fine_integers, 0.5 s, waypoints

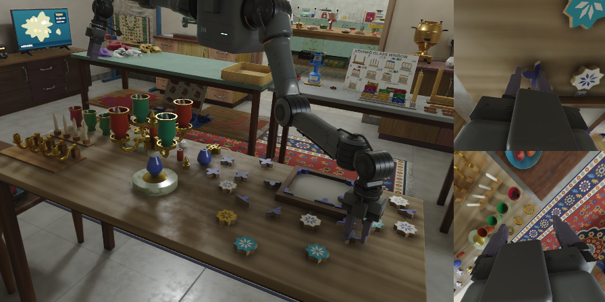R 405 -473 296, 31 -3 -95, -19 -98 -3, 94. L 182 778 26, 0 0 -100, 25 -97 0, 33. Base. Camera 953 1133 605, -59 -69 -42, -78 63 6
40492,-47306,29610,30855,-3027,4922,9400,18153,77782,2556,31157,3896,-33,3311,0,0,0

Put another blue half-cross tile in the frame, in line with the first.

40491,-47306,29611,30855,-3027,4921,9400,18163,77644,3728,31181,3900,-21,2548,-15,-14,-2
